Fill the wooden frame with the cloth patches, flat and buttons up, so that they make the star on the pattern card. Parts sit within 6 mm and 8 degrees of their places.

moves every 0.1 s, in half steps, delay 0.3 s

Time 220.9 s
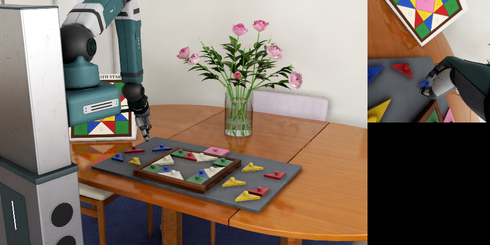C516 R459632667522597499498501600011t515528624i516565625m507544574e446494624

R490518503
hold
hold
hold
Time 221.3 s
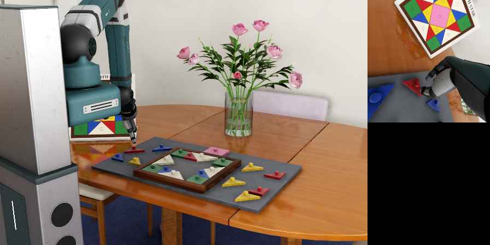C516 R450636671523597501489501599011t515528624i516565625m507544574e442499627

R498518500
R498532500
R500536498
R500528500t500505500i500496500
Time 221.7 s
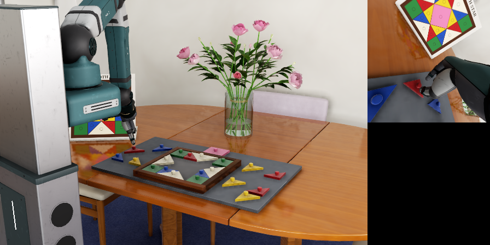C516 R449637671523597502489501599011t515528624i516565625m507544574e442500628

R500516500
R500508500
Rt499504500i500496500
Rt499499500i500496500
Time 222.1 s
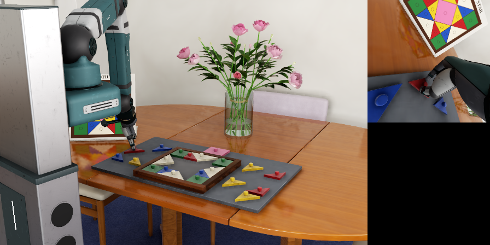C516 R449643671523597502489501599007t515531624i516563625m507544574e442505629

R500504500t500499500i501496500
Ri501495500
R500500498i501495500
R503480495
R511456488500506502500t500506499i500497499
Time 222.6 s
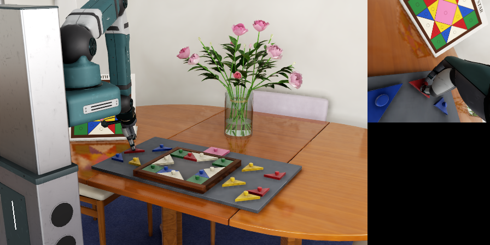C516 R449643671523597502489501599005t515531625i516559626m507544574e442505629

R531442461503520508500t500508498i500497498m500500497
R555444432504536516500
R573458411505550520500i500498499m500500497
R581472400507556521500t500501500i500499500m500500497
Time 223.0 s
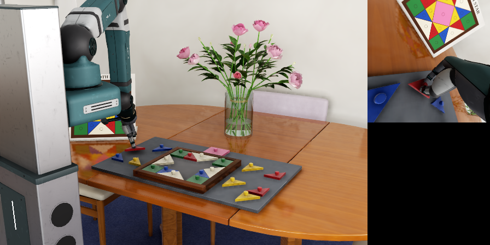C516 R451637670522598502492500600003t515532624i516556626m507544574e444497626

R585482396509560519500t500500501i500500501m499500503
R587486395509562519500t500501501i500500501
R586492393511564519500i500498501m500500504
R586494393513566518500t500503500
